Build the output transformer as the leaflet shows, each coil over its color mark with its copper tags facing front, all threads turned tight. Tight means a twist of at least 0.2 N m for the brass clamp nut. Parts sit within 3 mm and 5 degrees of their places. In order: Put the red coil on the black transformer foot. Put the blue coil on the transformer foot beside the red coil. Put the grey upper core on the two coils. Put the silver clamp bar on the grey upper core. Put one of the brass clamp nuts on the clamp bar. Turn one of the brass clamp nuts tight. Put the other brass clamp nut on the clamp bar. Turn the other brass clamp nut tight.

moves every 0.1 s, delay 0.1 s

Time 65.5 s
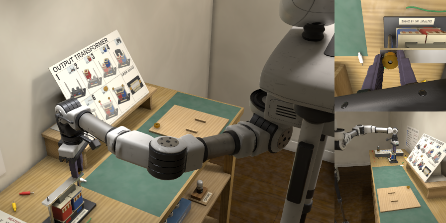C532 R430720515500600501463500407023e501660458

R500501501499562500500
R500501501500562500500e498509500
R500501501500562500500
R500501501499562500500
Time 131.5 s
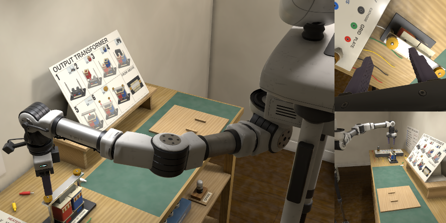C532 R416705484500600500469500595060e502657457

R512483494
R506492496
R502497499
hold
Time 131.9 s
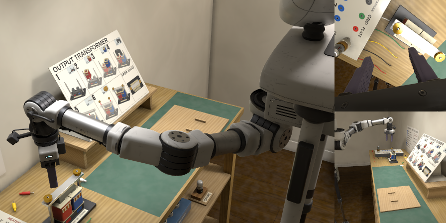C532 R421697482500600500469500595060e506653453

R500500500
hold
hold
hold
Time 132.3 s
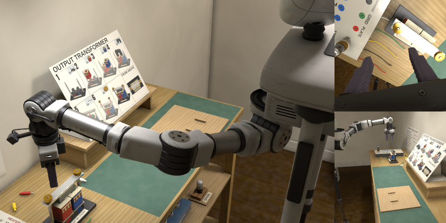C532 R421697482500600500469500595060e506653453

hold
hold
hold
hold
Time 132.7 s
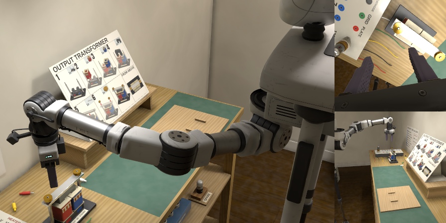C532 R421697482500600500469500595060e506653453

done
